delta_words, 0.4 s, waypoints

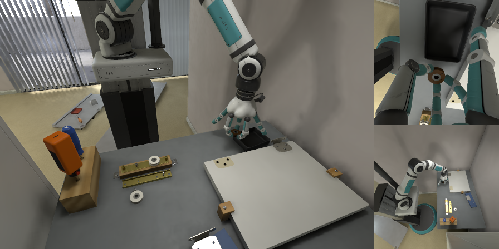R 196 421 529, -1 100 0, -38 0 -93, 32, tips 0 -24 146, 100 -32 140, 14 19 146, -14 20 146, -94 -30 144. Camera 493, 1 59 81, 100 -1 0

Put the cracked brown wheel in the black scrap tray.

R right 71 down 4 away 26 cw 6 close 14t500515493i500500500m492489494r508489494l495499497
